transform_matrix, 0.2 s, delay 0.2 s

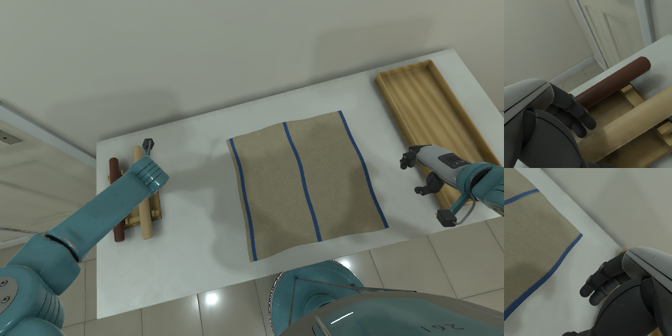R 352 -217 965, 0 0 -100, 100 0 0, 46, tips 15 17 124, 21 77 126, 4 77 125. L 515 456 895, 24 2 -97, 6 -100 0, 44, tips 15 -17 124, 21 -76 125, 4 -77 125. Base. Camera 240 126 1542, 37 2 -93, -22 -97 -10
right matrix: -0.002 1.000 -0.002 0.352 1.000 0.002 0.001 -0.217 0.001 -0.002 -1.000 0.965; gripper: 0.046; thumb: 0.015 0.017 0.124; index: 0.021 0.077 0.126; middle: 0.004 0.077 0.125
left matrix: 0.968 0.063 0.245 0.515 0.060 -0.998 0.017 0.456 0.245 -0.002 -0.969 0.895; gripper: 0.044; thumb: 0.015 -0.017 0.124; index: 0.021 -0.076 0.125; middle: 0.004 -0.077 0.125
base: 0.000 0.000 0.000

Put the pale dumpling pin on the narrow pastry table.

right thumb: 0.016 0.016 0.124; index: 0.021 0.078 0.126
left matrix: 0.967 0.062 0.246 0.515 0.060 -0.998 0.018 0.457 0.246 -0.002 -0.969 0.894; gripper: 0.032; thumb: 0.015 -0.025 0.124; index: 0.021 -0.068 0.125; middle: 0.004 -0.069 0.125
